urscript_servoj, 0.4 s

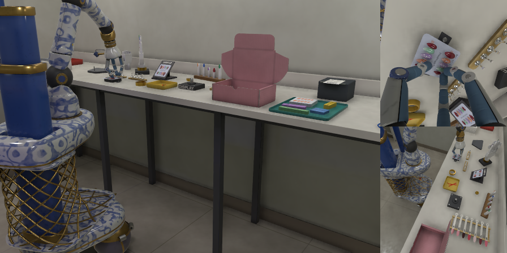R joints 45 13 44 111 -17 50 30, 492 -64 840, 18 -8 -98, 90 -39 20, 19, tips 0 -35 147, 8 4 147, -7 4 147. Torso joints 332. Base. Camera -1297 -922 1153, 92 24 -30, 24 -97 -1
servoj([0.7928, 0.2184, 0.7704, 1.9341, -0.2929, 0.8803, 0.5317])
rq_move(221)
set_thumb([0.000, -0.035, 0.147])
set_index([0.008, 0.004, 0.147])
set_middle([-0.007, 0.004, 0.147])
set_torso([0.332])
set_base([0.000, 0.000, 0.0000])

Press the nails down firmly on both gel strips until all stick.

servoj([0.7922, 0.2172, 0.7710, 1.9244, -0.2900, 0.8904, 0.5288])
rq_move(222)
set_index([0.007, 0.004, 0.147])
